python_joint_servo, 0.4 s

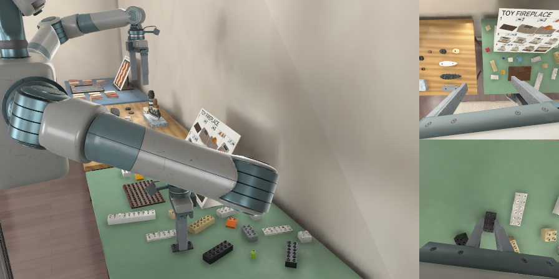R joints 71 42 -105 131 -119 79 -72, 400 -173 22, 0 0 -100, 25 97 0, 29. L joints 134 66 -118 102 109 -98 34, 524 462 406, 0 0 -100, 0 -100 0, 128. Torso joints 724. Base. Camera 19 -996 675, 47 81 -34, 86 -50 0
right.servo_j([1.241, 0.730, -1.834, 2.282, -2.083, 1.385, -1.256])
right.gripper.move(0.029)
left.servo_j([2.335, 1.150, -2.066, 1.786, 1.902, -1.717, 0.585])
left.gripper.move(0.128)
torso.move(0.724)
base.move(0.000, 0.000, 0.000)

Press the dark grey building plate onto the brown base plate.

right.servo_j([1.231, 0.732, -1.838, 2.279, -2.103, 1.377, -1.256])
right.gripper.move(0.000)
